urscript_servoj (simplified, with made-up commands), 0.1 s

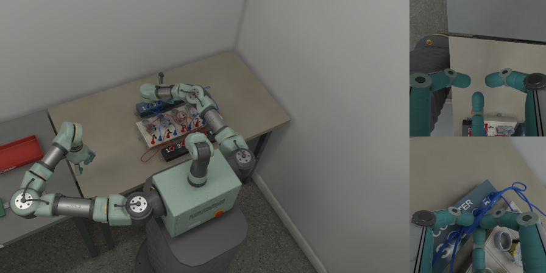R joints 93 6 -126 55 -150 112 -8, 680 -258 90, 26 -77 -58, -92 -38 10, 9, tips 0 -15 132, 8 7 131, -9 7 131. L joints 96 66 -81 122 -125 126 48, 393 330 186, 0 0 -100, 81 58 0, 24, tips 0 20 133, 17 -10 132, -17 -10 133. Torso joints 369. Base. Camera -447 385 1540, 45 -36 -81, -49 -86 11
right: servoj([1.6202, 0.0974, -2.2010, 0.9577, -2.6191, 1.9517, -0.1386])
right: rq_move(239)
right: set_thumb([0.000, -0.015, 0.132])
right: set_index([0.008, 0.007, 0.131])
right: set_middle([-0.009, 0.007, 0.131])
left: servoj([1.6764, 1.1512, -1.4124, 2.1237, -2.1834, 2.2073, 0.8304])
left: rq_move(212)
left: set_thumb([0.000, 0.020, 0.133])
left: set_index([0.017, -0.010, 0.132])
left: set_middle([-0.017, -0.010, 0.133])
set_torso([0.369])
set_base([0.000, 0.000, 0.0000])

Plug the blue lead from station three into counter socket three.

right: servoj([1.6861, 0.1089, -2.2071, 0.9914, -2.5968, 1.9798, -0.1765])
right: rq_move(255)
right: set_thumb([0.000, -0.008, 0.129])
right: set_index([0.004, 0.002, 0.127])
right: set_middle([-0.004, 0.002, 0.127])
left: servoj([1.6765, 1.1516, -1.4122, 2.1246, -2.1834, 2.2073, 0.8305])
left: set_index([0.017, -0.010, 0.133])
left: set_middle([-0.018, -0.010, 0.133])
